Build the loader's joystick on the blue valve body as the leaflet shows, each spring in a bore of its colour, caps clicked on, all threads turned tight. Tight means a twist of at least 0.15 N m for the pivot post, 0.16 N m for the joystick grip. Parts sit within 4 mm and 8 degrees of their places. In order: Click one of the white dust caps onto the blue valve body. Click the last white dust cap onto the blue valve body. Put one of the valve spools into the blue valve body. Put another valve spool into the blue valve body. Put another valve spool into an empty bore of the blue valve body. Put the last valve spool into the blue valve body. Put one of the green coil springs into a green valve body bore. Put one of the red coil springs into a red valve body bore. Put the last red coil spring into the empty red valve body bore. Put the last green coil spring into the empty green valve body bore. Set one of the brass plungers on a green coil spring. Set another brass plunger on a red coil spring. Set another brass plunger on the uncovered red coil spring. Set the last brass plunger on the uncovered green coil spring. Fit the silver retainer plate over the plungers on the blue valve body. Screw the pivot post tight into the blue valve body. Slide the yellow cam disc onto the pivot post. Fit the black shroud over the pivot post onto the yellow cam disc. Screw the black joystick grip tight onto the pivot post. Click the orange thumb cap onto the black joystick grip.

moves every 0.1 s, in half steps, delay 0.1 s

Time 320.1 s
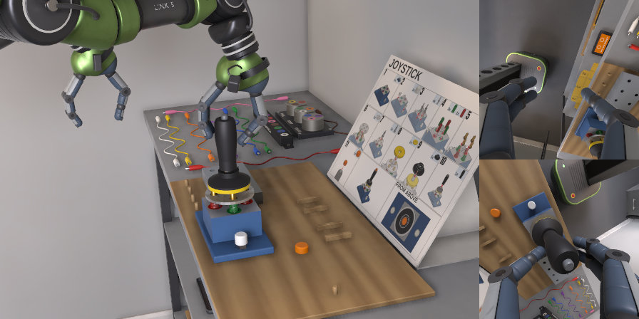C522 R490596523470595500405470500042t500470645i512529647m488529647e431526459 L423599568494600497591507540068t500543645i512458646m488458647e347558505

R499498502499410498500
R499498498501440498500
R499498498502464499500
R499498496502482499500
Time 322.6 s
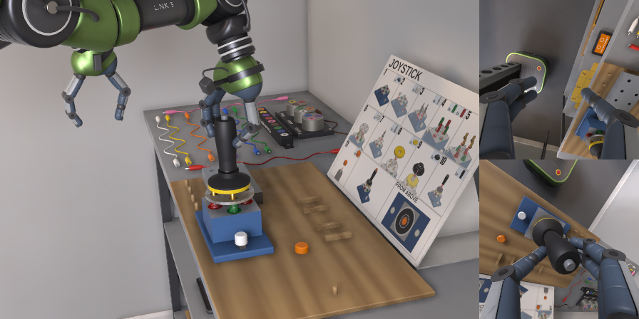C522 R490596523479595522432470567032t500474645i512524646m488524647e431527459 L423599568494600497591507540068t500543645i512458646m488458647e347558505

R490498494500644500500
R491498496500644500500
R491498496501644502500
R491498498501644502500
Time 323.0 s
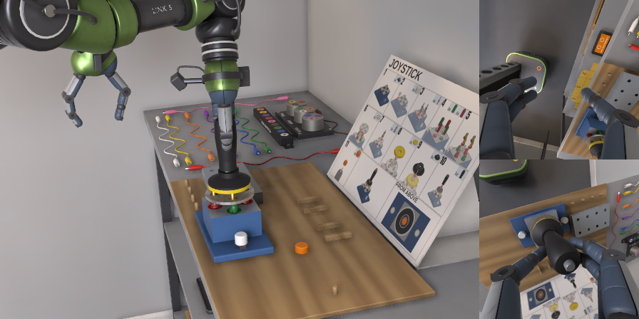C522 R489596522502595530503470595032t500474645i512524646m488524647e430528458 L423599568494600497591507540068t500543645i512458646m488458647e347558505

R492498500501644502500
R492496502501644502500
R493496504500644500500
R495498504500646500500
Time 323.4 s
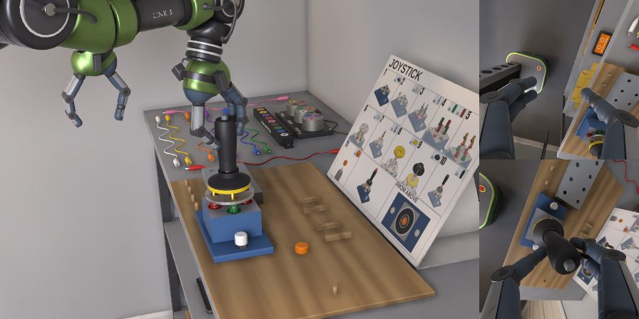C522 R489596523523595519572470562032t500474645i512524646m488524647e431527459 L423599568494600497591507540068t500543645i512458646m488458647e347558505

R495498505502646499500
R497498505502646499500
R499498504502644499500
R501498504502644501500
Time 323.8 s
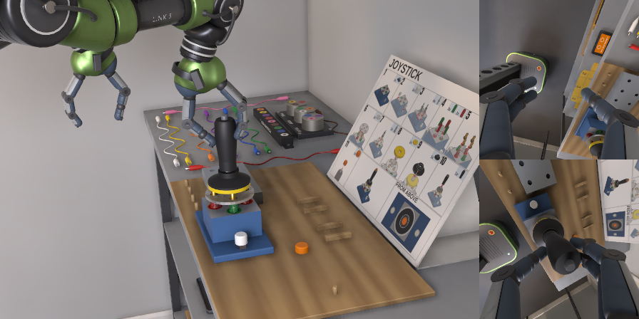C522 R488596523530595496594469488032t500474645i512524646m488524647e431527459 L423599568494600497591507540068t500543645i512458646m488458647e347558505

R501498504502644499500
R503496503502646499500
R504496501502644499500
R504498501502644499500
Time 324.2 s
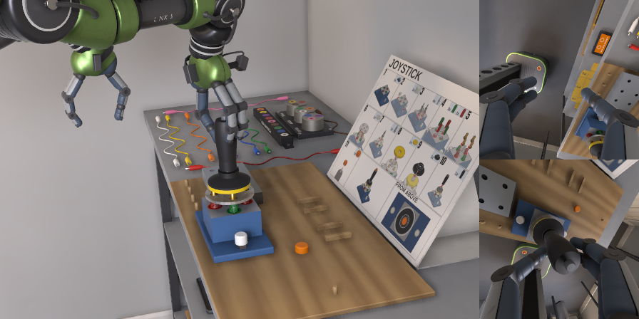C522 R489596524517595475555470422032t500474645i512524646m488524647e431526460 L423599568494600497591507540068t500543645i512458646m488458647e347558505

R506498498502644499500
R506498498501640498500
R503498497501618498500
R501498498501590498500
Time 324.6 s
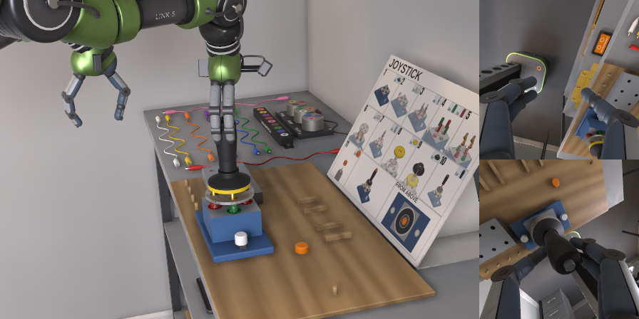C522 R489596524494595471481470407032t500474645i512524646m488524647e432525460 L422599568494600497591507540068t500543645i512458646m488458647e347558505

R501496498500558500500
R499496498500536500500
R499496498
R499496498500508500500
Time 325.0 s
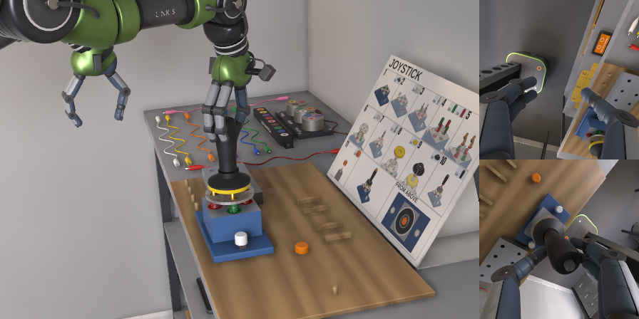C522 R490596524484596475450470418032t500475645i512525646m488524647e432526460 L423599568494600497591507540068t500543645i512458646m488458647e347558505

hold
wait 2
R499496496500498500500t500506499i500495499m500495499
R497496497500494500500t500499500i500499500m500499500
R497498497500488500500t500499500i500501500m500501500
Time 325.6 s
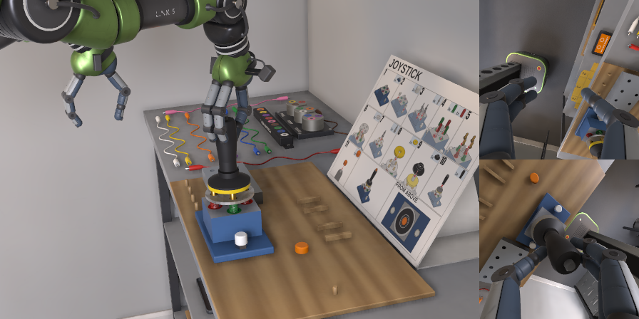C522 R490596524484596475449470419033t500475645i512525647m488525647e432526460 L423599568494600497591507540068t500543645i512458646m488458647e347558505

R498498499500480500500t500498500i500503500m500503500
R496498499500462500500t500497500i500503500m500503500
R496498499500442500500
R493498498498412501500t500499500
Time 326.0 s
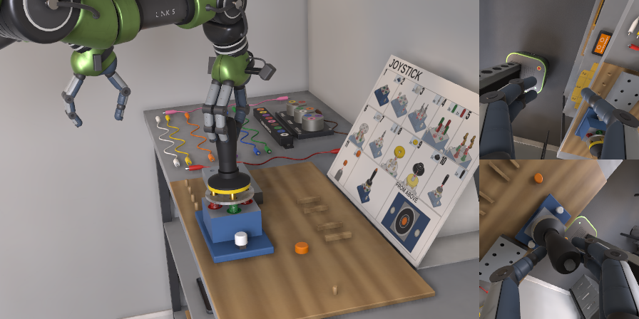C522 R490596524487596474458471414039t500472645i512528647m488528647e432526460 L423599568494600497591507540068t500543645i512458646m488458647e347558505

R491498496500384500500t500499500m500502500
R491498496500366500500i500501500
R491498496502358499500
R493498496500356500500
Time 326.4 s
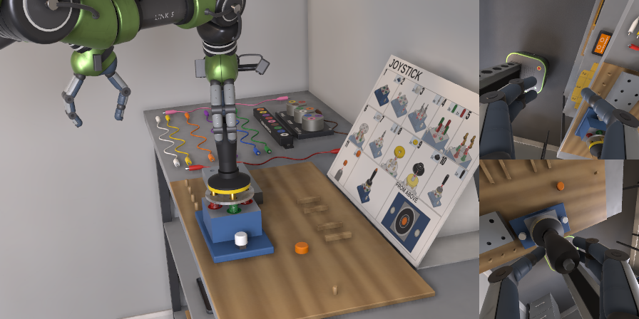C522 R489596523504595470512470406042t500470645i512529647m488529647e431526460 L423599568494600497591507540068t500543645i512458646m488458647e347558505

R492498494500354500500
R494500493501354502500
R494500493501354502500
R496498493501356502500
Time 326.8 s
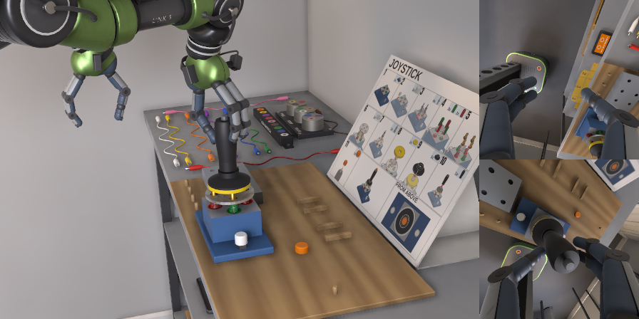C522 R489596523525595483578469445042t500470645i512529647m488530647e431527459 L423599568494600497591507540068t500543645i512458646m488458647e347558505

R495498491500356500500
R497498490500356500500
R497498490498356501500
R500498492498354501500
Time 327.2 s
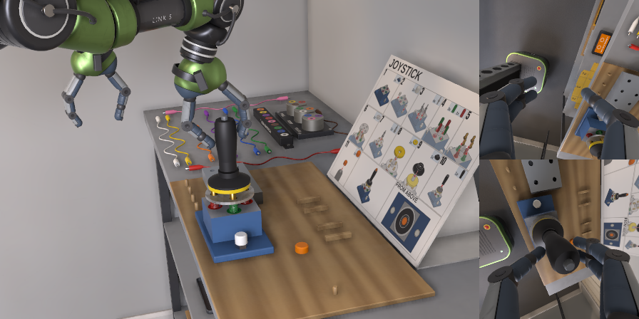C522 R489596523530595507593469521042t500470645i512529647m488530647e430528458 L423599568494600497591507540068t500543645i512458646m488458647e347558505

R500498494498354501500
R502498493498354501500
R503496495498356501500
R503496495498356501500
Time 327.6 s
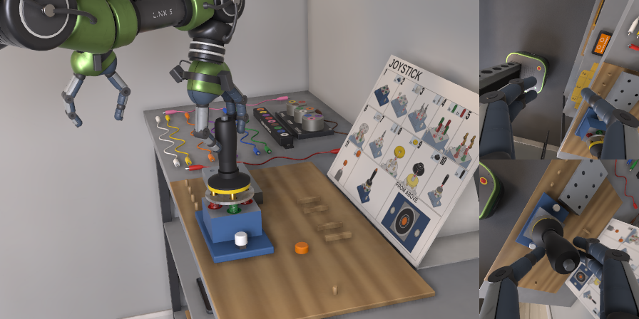C522 R489596523515595527547469583042t500470645i512529647m488530647e431527458 L423599568494600497591507540068t500543645i512458646m488458647e347558505

R503498497498354501500
R503498497498354499500
R503498497499354498500
R502498499499354498500
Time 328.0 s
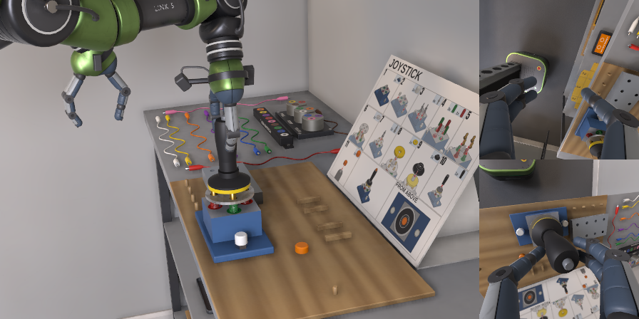C522 R490596523490595529470470590042t500470645i512529647m488530647e431526459 L423599568494600497591507540068t500543645i512458646m488458647e347558505

R502498499499354498500
R501498502499356498500
R501498502499356498500
R499498504499356498500
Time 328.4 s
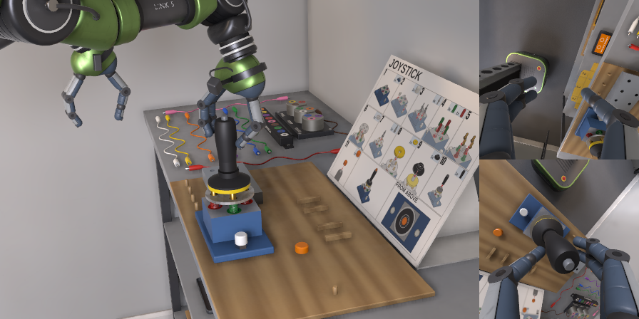C522 R490596523472595512413470538042t500470645i512529647m488530647e432526459 L423599568494600497591507540068t500543645i512458646m488458647e347558505

R499498502499360498500
R499498502501382498500
R500498500502410499500
R499498498502440499500
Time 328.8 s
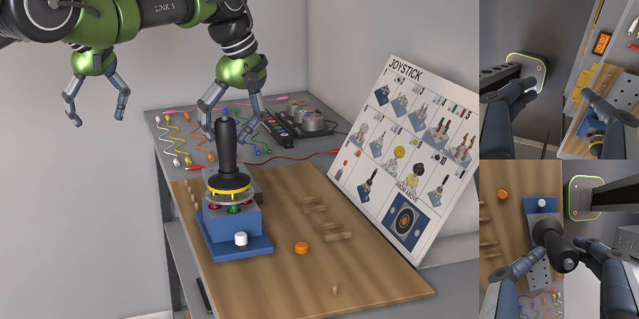C522 R489596523472595489411470465042t500470645i512529647m488530647e432526460 L423599568494600497591507540068t500543645i512458646m488458647e347558505

R499498498500464500500
R499498496500482500500
hold
hold
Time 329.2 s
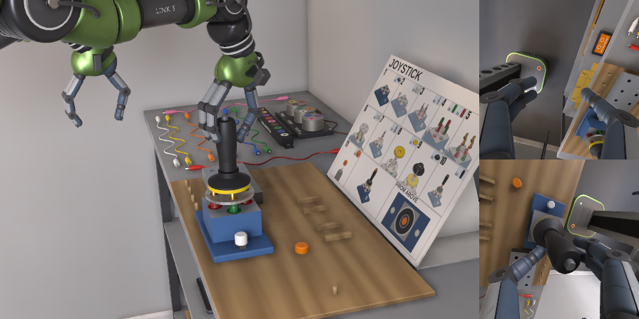C522 R490596524476595482424470442042t500470645i512529647m488530647e432525460 L423599568494600497591507540068t500543645i512458646m488458647e347558505

R497498497
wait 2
Rt500504501i500494500m500494500
R497498497500502500500
R499498496500504500500t500505500i500494500m500494500
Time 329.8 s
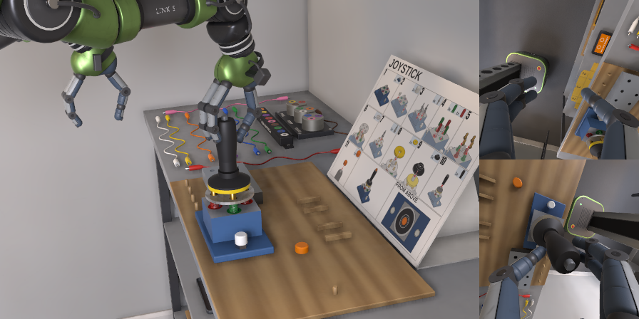C522 R490596524476595482425470441038t500472646i512527647m488527647e432525460 L423599568494600497591507540068t500543645i512458646m488458647e347558505

R499498496500506500500t500501500i500499500m500494500
R499498496500512500500t500506498i500496498m500496498
R499500496500520500500t500511497i500492498m500493498
R499500496500538500500t500513496i500491497m500491497
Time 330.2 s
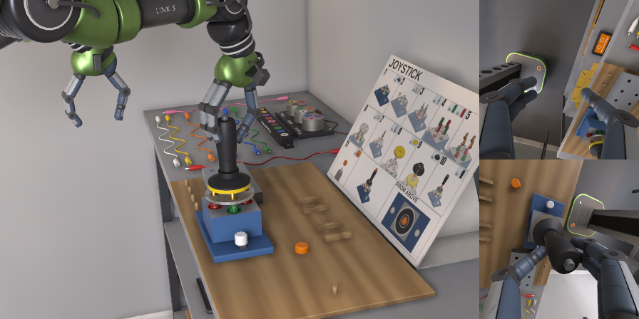C522 R490596523475595483422470445034t500473646i512525647m488525647e432525460 L423599568494600497591507540068t500543645i512458646m488458646e347558505

R500498494500560500500
R500498492500592500500i500490498
R497498490499618498500
R497498490499634498500m500490497
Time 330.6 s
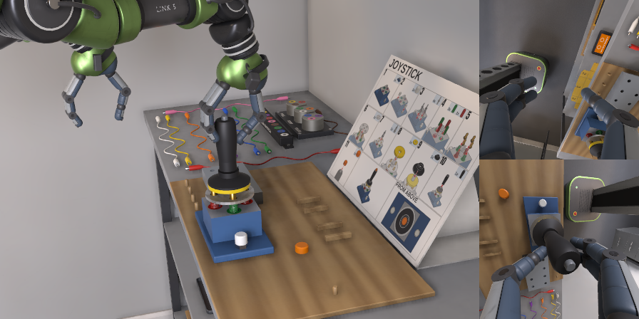C522 R490596523470595493407470478033t500475645i512525647m488524647e432525460 L423599568494600497591507540068t500543645i512458646m488458646e347558505

R495498491499642498500
R495498491500644500500t500514496i500490497m500490497
R493498491500646500500
R493498491500644500500
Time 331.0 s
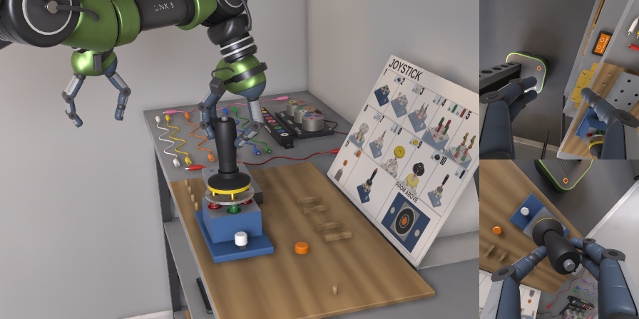C522 R490596523475595517420470551033t500474645i512524647m488524647e431527459 L423599568494600497591507540068t500543645i512458646m488458647e347558505

R492498494500644500500
R490498494500644500500
R491498496500644500500
R491498498500644500500
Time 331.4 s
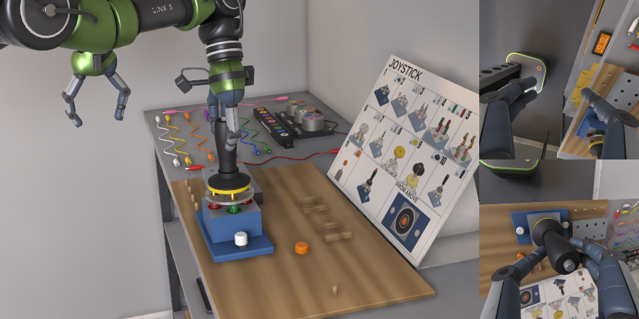C522 R489597522496595530484470594032t500474645i512524647m488524647e431527458 L423599568494600497591507540068t500543645i512458646m488458647e347558505

R491498498501644502500
R492498500501644502500
R492498502501644502500
R492498502501644502500
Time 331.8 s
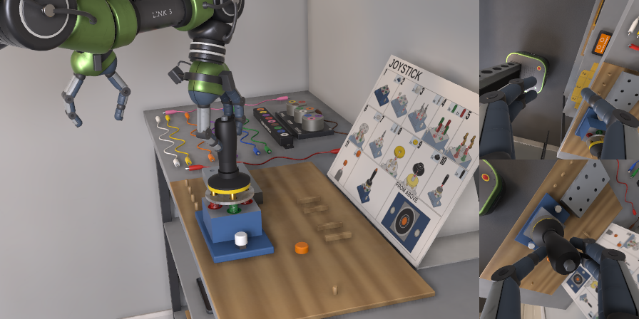C522 R489597523519595524558469575032t500474645i512524647m488524647e430528459 L423599568494600497591507540068t500543645i512458646m488458647e347558505

R495498504500646500500
R495498504500646500500
R497498505502646499500
R499498504502644501500
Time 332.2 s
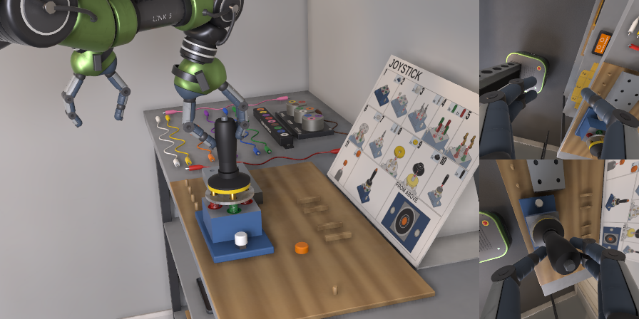C522 R488597523531595502595469508032t500474645i512524647m488524647e431527459 L423599568494600497591507540068t500543645i512458646m488458647e347558505

R499498504502644501500
R501498504502644501500
R502498501502644499500
R504498501502644499500
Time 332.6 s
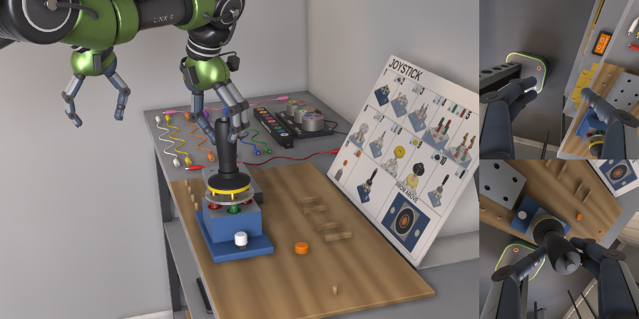C522 R489597524522595479570470435032t500475645i512524647m488524647e431526460 L423599568494600497591507540068t500543645i512458646m488458647e347558505

R504498499502644499500
R504498499502646499500
R503498497502640499500
R503498497500618500500
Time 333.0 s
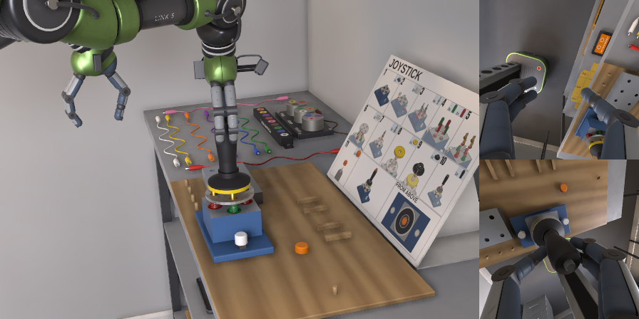C522 R489597524500595470499470405032t500475645i512524647m488524647e431526460 L423599568494600497591507540068t500543645i512458646m488458647e347558505

R501498498500590500500
R499498498499558498500
R499498498499536498500
hold
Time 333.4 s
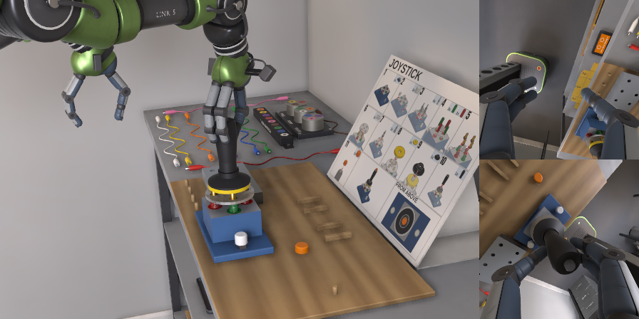C522 R490597524485595474453470417032t500475645i512524647m488524647e432525460 L423599568494600497591507540068t500543645i512458646m488458647e347558505

R499498498500508500500
hold
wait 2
R497496497t500506499i500494499m500494499
R497498497500496500500t500499500i500499500m500499500
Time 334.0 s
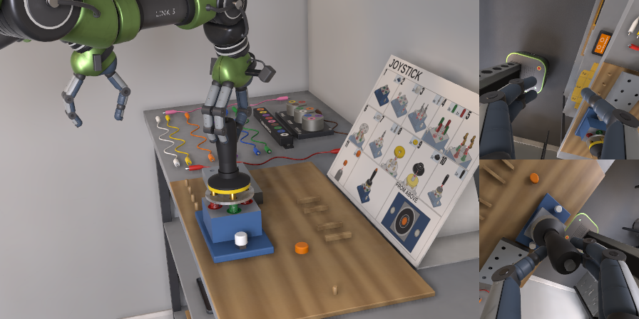C522 R490597524484595475449470419032t500475645i512525647m488525647e432525460 L423599568494600497591507540068t500543645i512458646m488458646e347558505

R497498497500488500500t500499500i500501500m500501500
R498498499500480500500t500498500i500503500m500503500
R496498499500462500500t500497500i500504500m500504500
R493498498500442500500
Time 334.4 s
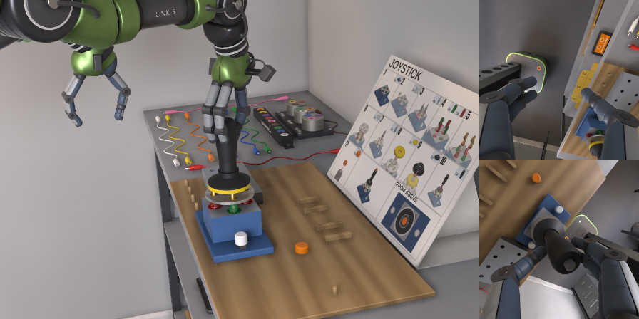C522 R490597524486595474453470417037t500473645i512527647m488526647e432525460 L423599568494600497591507540068t500543645i512458646m488458647e347558505

R493498498500412500500
R493498496500384500500t500499500
R491498496500366500500t500499500
R491498496502356499500
